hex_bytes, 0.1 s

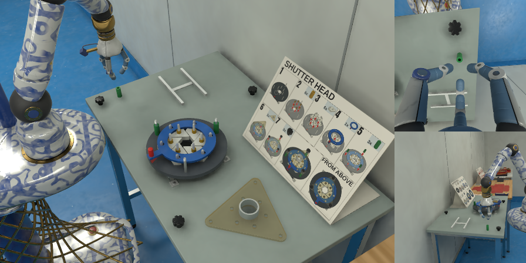R -340 885 1260, 0 100 0, 8 0 100, 32, tips 0 -24 146, 21 12 146, -21 12 146. Base. Camera 994, -3 69 73, 100 4 0

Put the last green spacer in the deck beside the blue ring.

809803848800800800C6C800800800800800800800800800800800800
